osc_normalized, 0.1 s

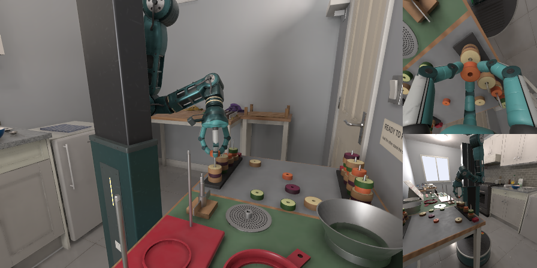R 115 -201 983, 0 -1 -100, 77 64 -1, 29, tips 0 -21 151, 20 12 151, -21 12 151. Base. Camera -469 -625 1231, 75 62 -25, 64 -77 -2

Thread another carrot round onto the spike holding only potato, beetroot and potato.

[0.000, 0.000, 0.025, 0.000, 0.000, 0.000, 0.81, 0.000, -0.069, 0.031, 0.081, 0.050, 0.044, -0.081, 0.050, 0.050, 0.000, 0.000, 0.000]
